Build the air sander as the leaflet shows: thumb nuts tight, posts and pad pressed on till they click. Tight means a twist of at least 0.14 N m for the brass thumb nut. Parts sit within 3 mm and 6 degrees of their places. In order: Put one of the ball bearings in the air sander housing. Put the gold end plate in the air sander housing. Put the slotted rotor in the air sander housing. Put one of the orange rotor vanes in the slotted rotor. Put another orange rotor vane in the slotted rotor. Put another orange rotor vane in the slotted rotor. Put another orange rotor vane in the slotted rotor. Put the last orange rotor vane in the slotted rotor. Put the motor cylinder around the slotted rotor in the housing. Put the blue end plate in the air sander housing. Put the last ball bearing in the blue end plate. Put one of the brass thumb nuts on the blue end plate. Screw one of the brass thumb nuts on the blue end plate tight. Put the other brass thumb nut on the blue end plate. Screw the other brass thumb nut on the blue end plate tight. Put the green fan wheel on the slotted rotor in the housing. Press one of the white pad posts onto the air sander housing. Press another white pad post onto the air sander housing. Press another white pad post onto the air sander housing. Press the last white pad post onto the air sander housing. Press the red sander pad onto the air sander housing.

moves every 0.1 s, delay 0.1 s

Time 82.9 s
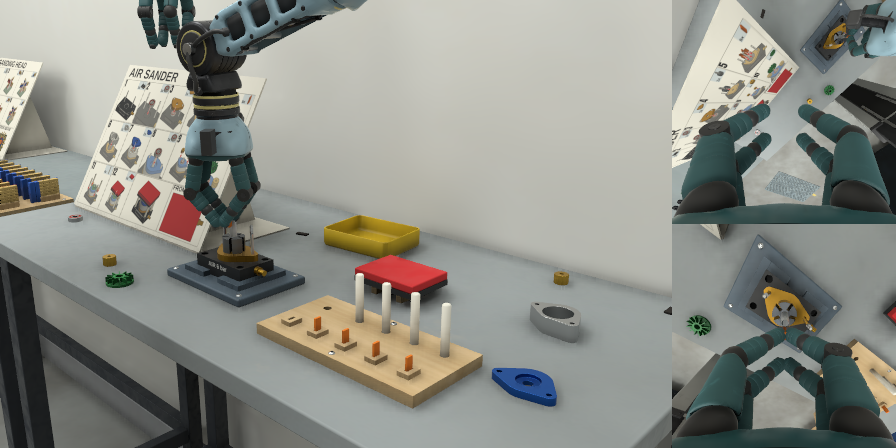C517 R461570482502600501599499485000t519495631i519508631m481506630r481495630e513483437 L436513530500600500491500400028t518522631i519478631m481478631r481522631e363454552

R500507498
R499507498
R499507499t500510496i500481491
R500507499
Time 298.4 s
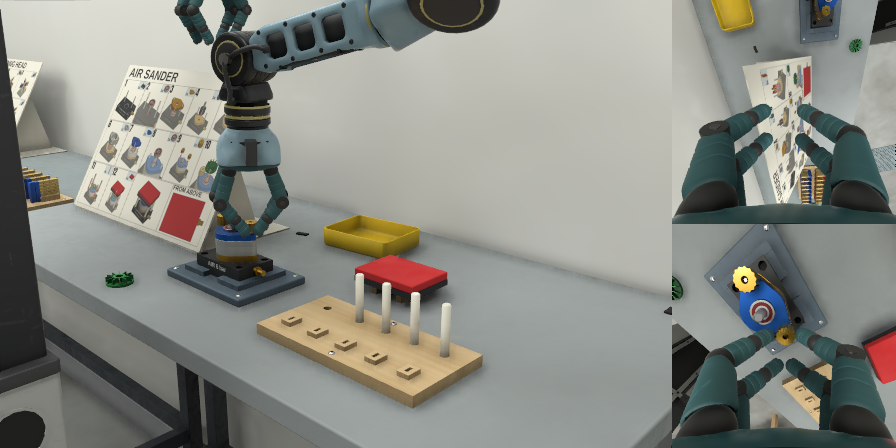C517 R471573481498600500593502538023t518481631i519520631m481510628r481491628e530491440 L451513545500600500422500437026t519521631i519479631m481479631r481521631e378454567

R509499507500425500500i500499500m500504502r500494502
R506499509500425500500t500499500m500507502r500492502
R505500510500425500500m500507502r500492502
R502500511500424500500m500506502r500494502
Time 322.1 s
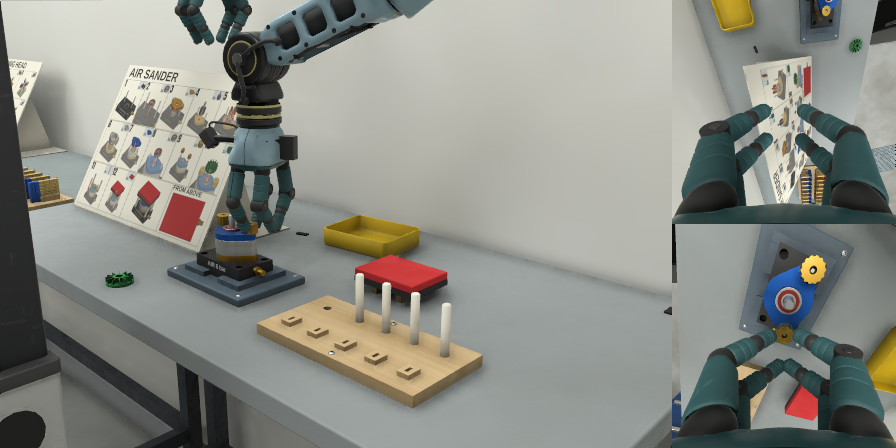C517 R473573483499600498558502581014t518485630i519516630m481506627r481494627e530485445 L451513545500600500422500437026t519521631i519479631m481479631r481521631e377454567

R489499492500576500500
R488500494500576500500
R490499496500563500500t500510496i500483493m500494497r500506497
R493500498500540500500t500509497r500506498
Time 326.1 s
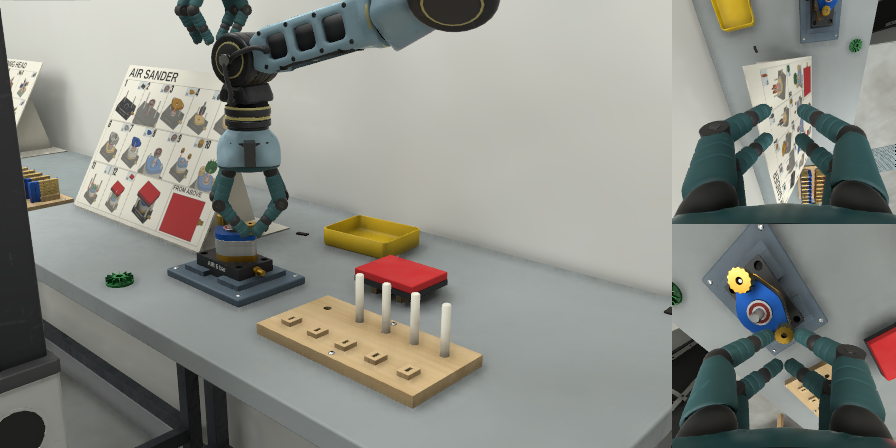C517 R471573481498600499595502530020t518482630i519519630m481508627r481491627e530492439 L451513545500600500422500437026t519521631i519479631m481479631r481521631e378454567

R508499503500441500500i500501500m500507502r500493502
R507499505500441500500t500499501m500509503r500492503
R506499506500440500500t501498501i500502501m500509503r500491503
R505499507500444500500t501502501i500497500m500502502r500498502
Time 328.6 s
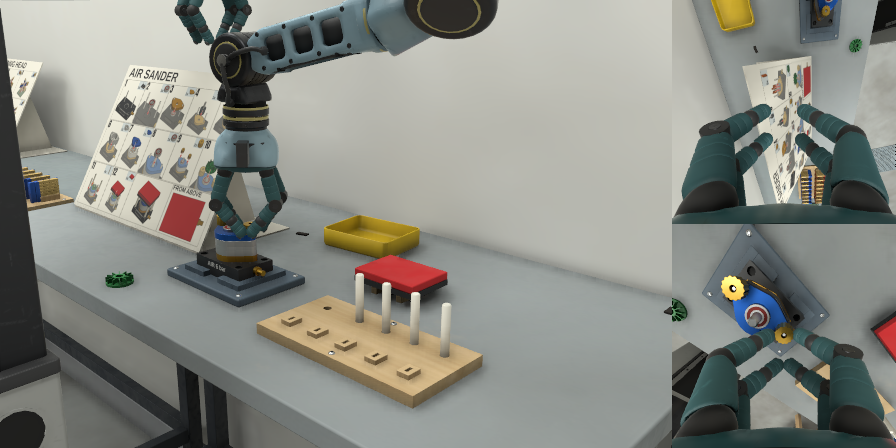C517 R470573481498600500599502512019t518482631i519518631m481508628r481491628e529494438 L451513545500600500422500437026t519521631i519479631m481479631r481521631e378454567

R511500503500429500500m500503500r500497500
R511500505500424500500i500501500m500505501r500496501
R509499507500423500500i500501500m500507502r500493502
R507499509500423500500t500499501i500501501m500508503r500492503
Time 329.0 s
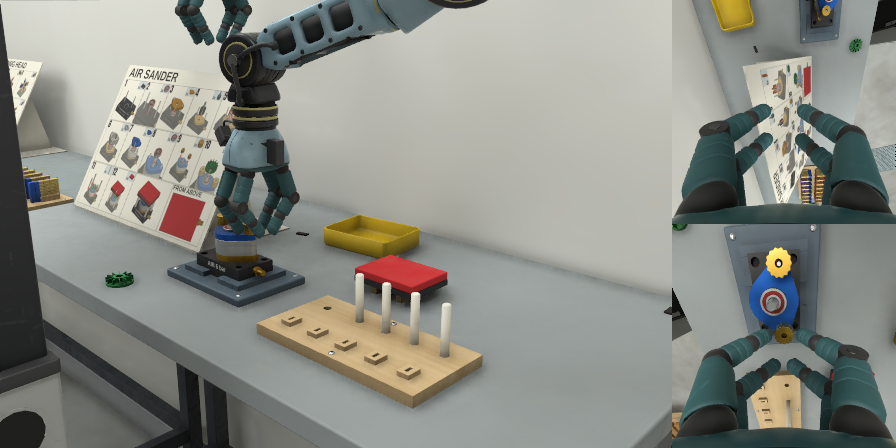C517 R473573483499600499559502581024t518480630i519520630m481513628r481487628e531486444 L451513545500600500422500437026t519521631i519479631m481479631r481521631e378454567

R504499510500423500500m500507502r500493502
R502499509500436500500m500505502r500495502
R501500506500459500500m500504501
hold
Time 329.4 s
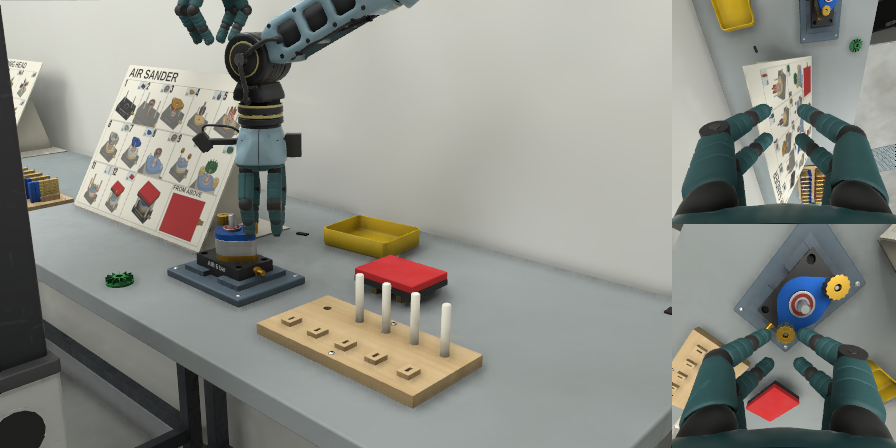C517 R474573486500600499489501599026t518479631i519521631m481520631r481480631e529479451 L451513545500600500422500437026t519521631i519479631m481479631r481521631e378454567

R500500499500494500500
hold
hold
hold
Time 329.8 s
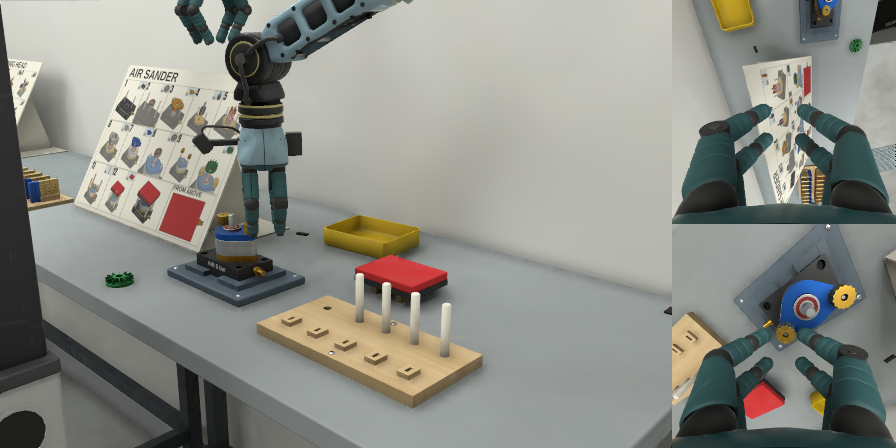C517 R474573486500600499484501599026t518479631i519521631m481521631r481479631e529478452 L451513545500600500422500437026t519521631i519479631m481479631r481521631e378454567

hold
R499499499
Rt500506500i500495500m500496500r500505500
hold
Rt500506500i500495500m500496500r500505500
Rt501506500i500499500m500496500r500505500
Rt501501499m500496500r500505500
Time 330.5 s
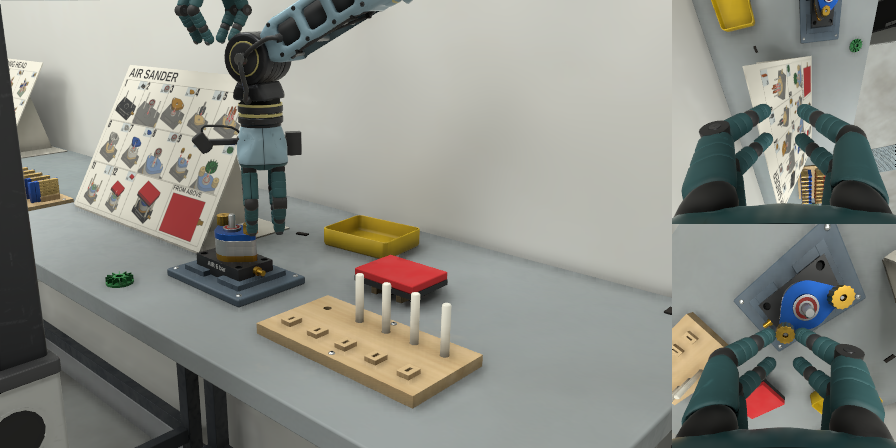C517 R474573486500600499484501599018t518485632i519518632m481517631r481484631e529478452 L451513545500600500422500437026t519521631i519479631m481479631r481521631e378454567

R500500499m500496500r500505500
Rt500500499m500496500r500505500
Rm500496500r500505500
Rm500496500r500505500
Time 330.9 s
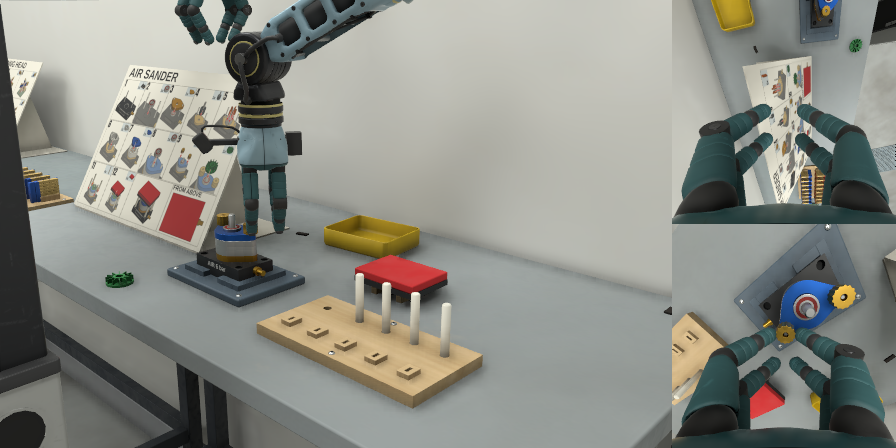C517 R474573486500600499484501599018t519485631i519519632m481513631r481490631e529478452 L451513545500600500422500437026t519521631i519479631m481479631r481521631e378454567

Rm500496500r500505500
Rm500496500r500504500
Rm500496500
Ri500497499m500499500r500502499
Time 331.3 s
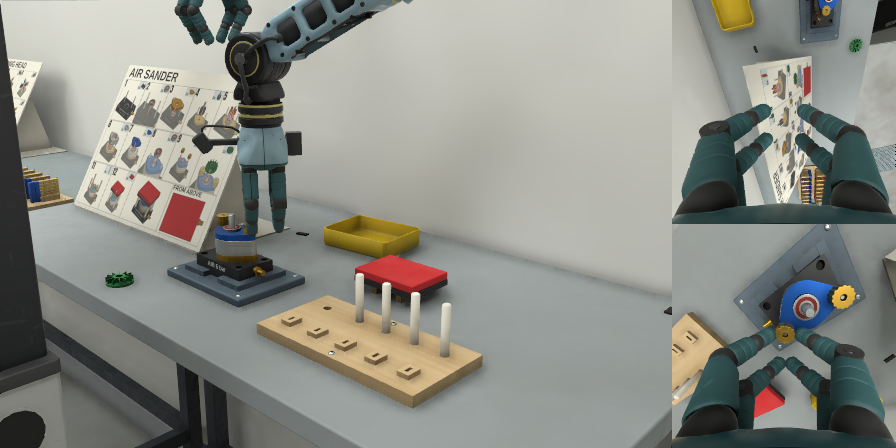C517 R474573486500600499484501599016t519485631i519518631m481508631r481495631e529478452 L451513545500600500422500437026t519521631i519479631m481479631r481521631e378454567

Rt500509496i500484494m500487493r500514492
Rt500514494i500477490m500481489r500521488
Ri500479491r500519489
Rm500482490r500519489
Rt500513495i500479491m500481490r500519489
R499499498500502500500t500514494i500478490m500481489r500520488
R499499497500512500500i500477490m500480489r500521488
R499499495500524500500t500515494i500476489m500479488r500522487
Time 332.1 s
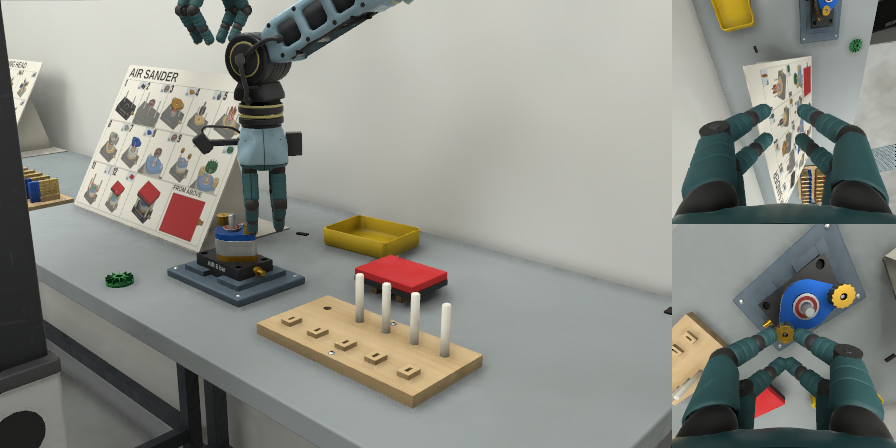C517 R474573486500600499487501599014t518486630i519516631m481507630r481496630e529479451 L451513545500600500422500437026t519521631i519479631m481479631r481521631e377454567

R499499493500533500500t500516493i500474488m500477486r500524485
R498499492500537500500t500519490i500471484m500473482r500527481
R497499492500539500500t500522489i500467481m500470479r500530478
R497499493500537500500t500524487i500464477m500467475r500533474
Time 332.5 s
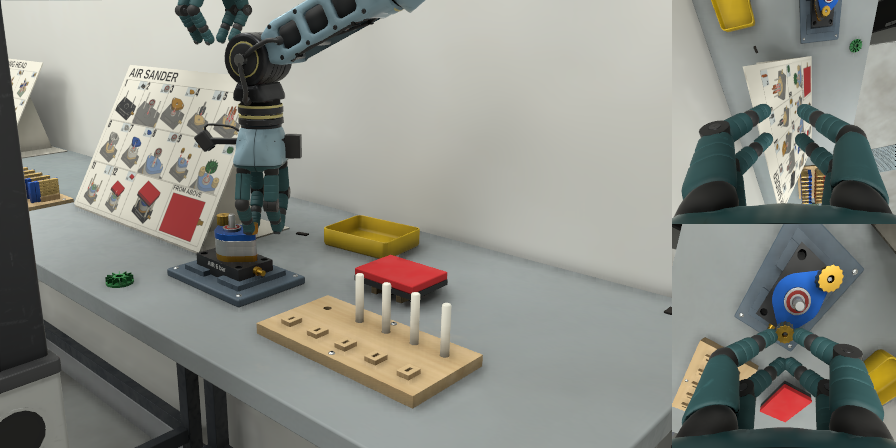C517 R474573484500600498525502597013t518487630i519516631m481506630r481497630e530482448 L451513545500600500422500437026t519521631i519479631m481479631r481521631e377454567

R498499495500527500500t501526485i500461474m500464472r500536470
hold
hold
hold
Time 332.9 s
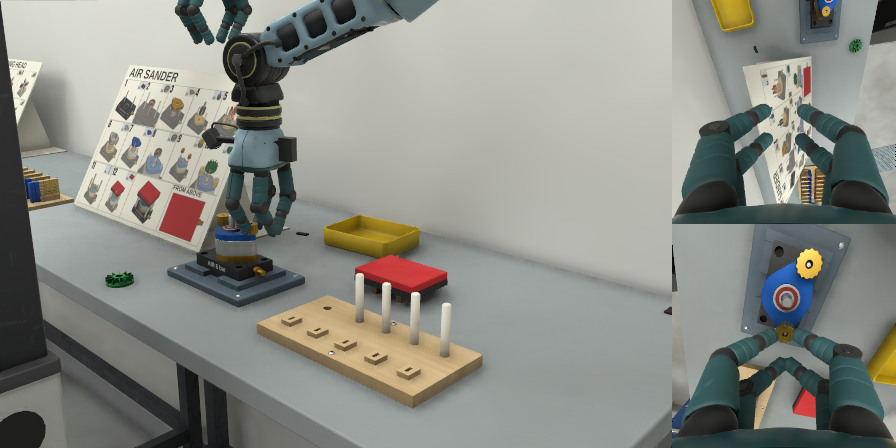C517 R474573483500600498547502588012t519487630i519516631m481506630r481497630e530484445 L451513545500600500422500437026t519521631i519479631m481479631r481521631e377454567

hold
R497498498500516500500
R495498496500531500500
R494498494500544500500
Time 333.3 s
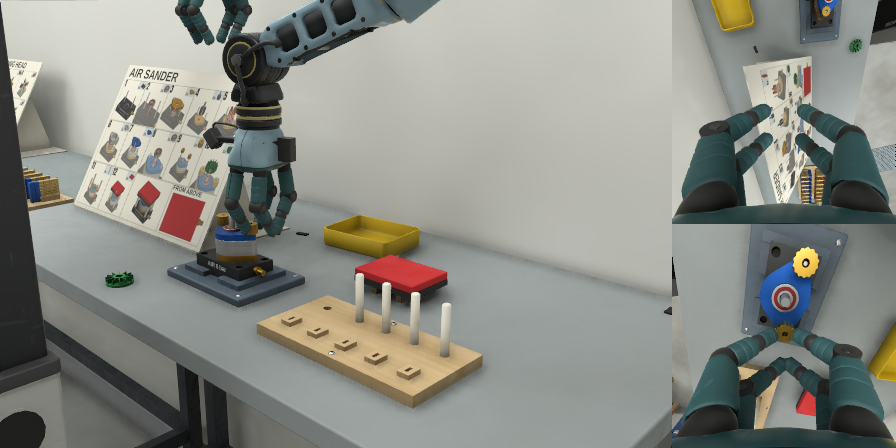C517 R473573483499600498559502581012t519487630i519516631m481506630r481497630e530486444 L451513545500600500422500437026t519521631i519479631m481479631r481521631e378454567

R493499494500548500500
R492499495501549500500
R492499496501547500500
R494499498501534500500
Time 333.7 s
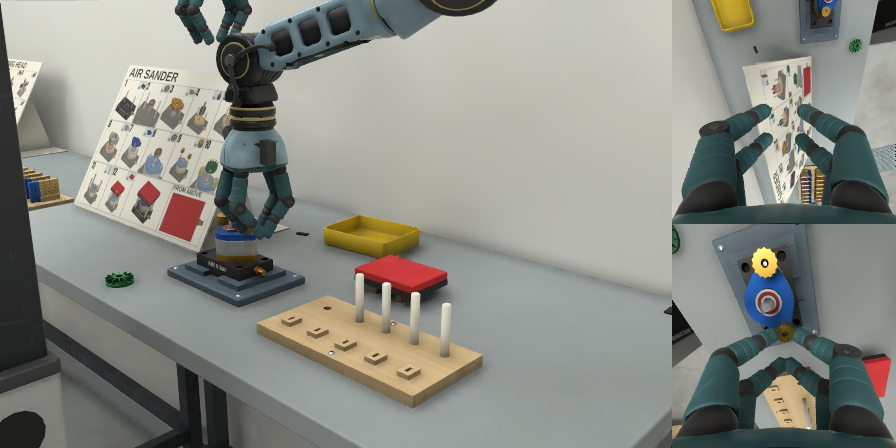C517 R471573481499600499592501539012t519487630i519515631m481506630r481497630e530491440 L451513545500600500422500437026t519521631i519479631m481479631r481521631e377454567

hold
hold
R500498500500502501500
hold
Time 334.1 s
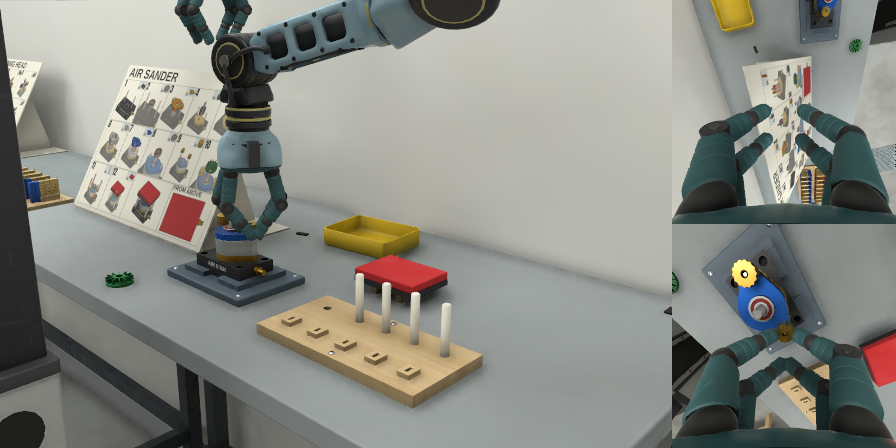C517 R470573481499600499597501524012t519487630i519515631m481506630r481497630e529493439 L451513545500600500422500437026t519521631i519479631m481479631r481521631e378454567

hold
hold
R498498499501509500500
R497498499501517500500
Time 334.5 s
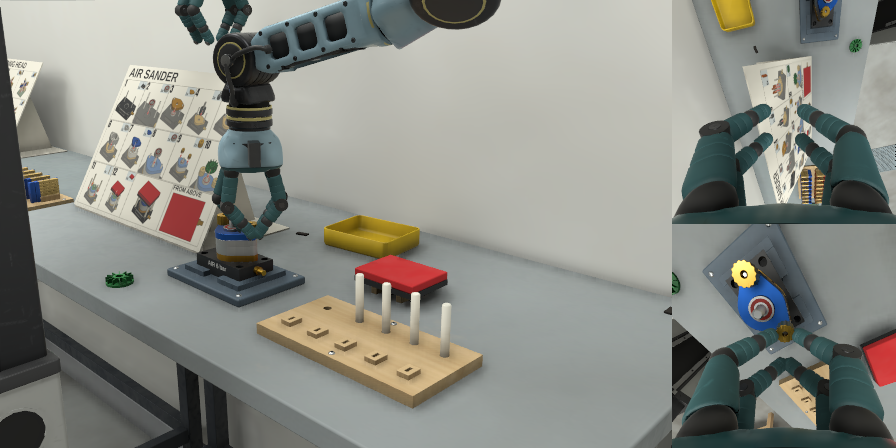C517 R470573481498600499598502521012t519487630i519515631m481506630r481497630e529493439 L451513545500600500422500437026t519521631i519479631m481479631r481521631e378454567

R497498499501517500500
R498498499500511500500
hold
hold
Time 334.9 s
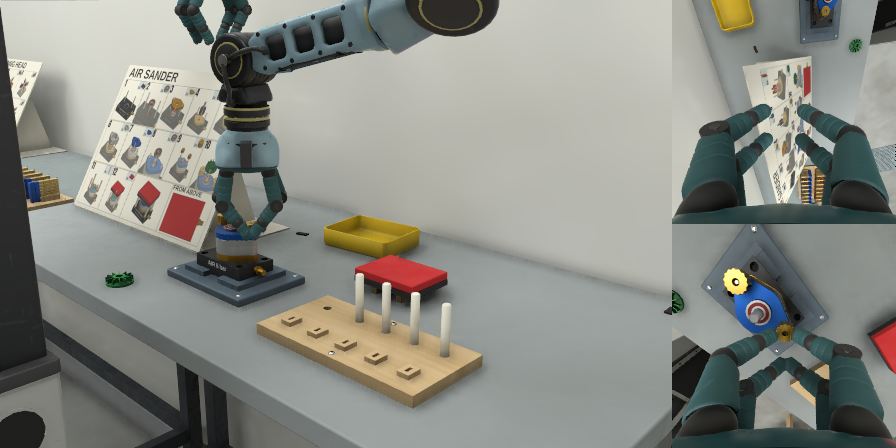C517 R469573481498600499600502507012t519487630i519515631m481506630r481497630e529495438 L451513545500600500422500437026t519521631i519479631m481479631r481521631e378454567

hold
R500498500501498500500
R501499500501497500500t500520490i500469482m500471480r500529479
R501499500501497500500t500507498i500488496m500489495r500511495
Rt500499500i500501500m500501500r500499500
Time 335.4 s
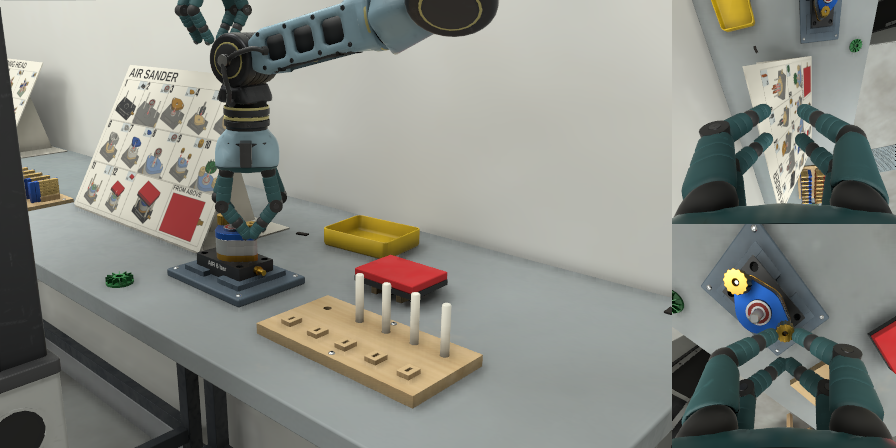C517 R470573481498600499600502508012t519487630i519516631m481506630r481497630e529495438 L451513545500600500422500437026t519521631i519479631m481479631r481521631e378454567

Rt500497500i500503500m500503500r500497500
Rt500496500i500505500m500505500r500495500
R500499499t500494500i500507500m500510500r500486500
Rt500493500i500504500m500510500
